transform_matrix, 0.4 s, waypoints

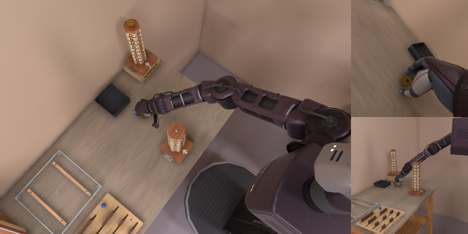R 600 -22 17, 0 0 -100, 94 34 0, 32, tips 12 17 105, 20 62 106, 5 62 106, -8 34 56, -18 32 50. Base. Camera 263 178 1083, 20 -25 -95, -79 -61 0
matrix: -0.337 0.941 -0.003 0.600 0.941 0.337 0.003 -0.022 0.004 -0.002 -1.000 0.017; gripper: 0.032; thumb: 0.012 0.017 0.105; index: 0.020 0.062 0.106; middle: 0.005 0.062 0.106; ring: -0.008 0.034 0.056; little: -0.018 0.032 0.050
base: 0.000 0.000 0.000

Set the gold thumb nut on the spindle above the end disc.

matrix: -0.337 0.942 -0.001 0.600 0.942 0.337 0.003 -0.022 0.003 0.000 -1.000 0.016; gripper: 0.021; thumb: 0.013 0.022 0.104; index: 0.020 0.056 0.105; middle: 0.005 0.056 0.105; ring: -0.008 0.034 0.055; little: -0.017 0.032 0.050
